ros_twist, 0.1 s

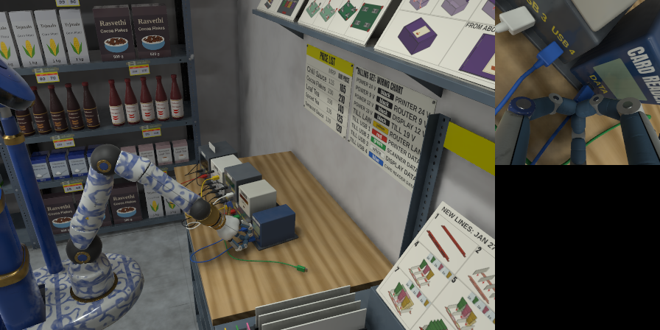R 596 -136 883, 67 -2 -74, 24 -94 24, 1, tips 0 -9 133, 5 3 131, -8 6 133. Base. Camera 115 -1173 1790, 38 80 -46, 90 -43 -2

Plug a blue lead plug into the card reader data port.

twist: {linear: {x: 0.013, y: 0.003, z: -0.002}, angular: {x: 0.00, y: 0.00, z: 0.00}}
gripper: {position: 0.000}
thumb: {thumb_x: 0.000, thumb_y: 0.000, thumb_z: 0.000}
index: {index_x: 0.000, index_y: 0.000, index_z: 0.000}
middle: {middle_x: 0.000, middle_y: 0.000, middle_z: 0.000}
cmd_vel: {linear: {x: 0.000, y: 0.000}, angular: {z: 0.00}}
